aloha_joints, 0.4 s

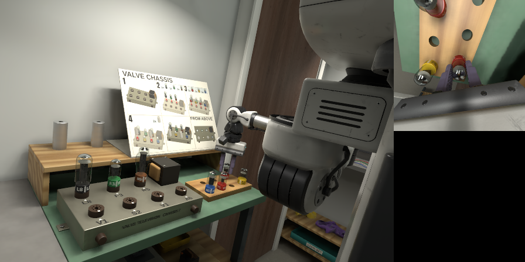R joints 100 92 -86 102 -87 93 -106, 572 -385 54, 0 0 -100, 95 30 0, 28. Torso joints 616. Base. Camera 142 474 385, 56 -80 -20, -79 -59 16
[1.745, 1.613, -1.502, 1.773, -1.520, 1.632, -1.847, 0.26, 0.616, 0.000, 0.000, 0.000]

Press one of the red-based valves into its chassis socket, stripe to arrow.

[1.745, 1.623, -1.490, 1.771, -1.507, 1.641, -1.847, 0.01, 0.616, 0.000, 0.000, 0.000]
